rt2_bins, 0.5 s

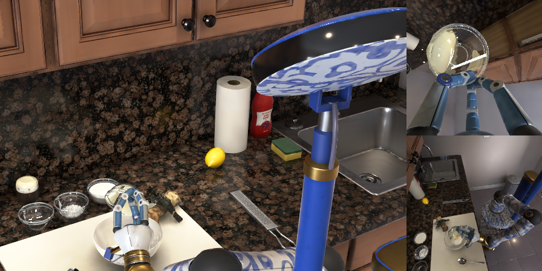R 450 258 218, 80 -29 52, -33 50 80, 4, tips 0 -8 145, -8 8 142, -11 -2 146. Camera -767 849 1100, 74 -48 -47, -53 -85 3

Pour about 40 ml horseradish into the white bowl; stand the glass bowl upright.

0 128 128 128 128 128 128 209 128 128 128 128 128 128 128 128 128
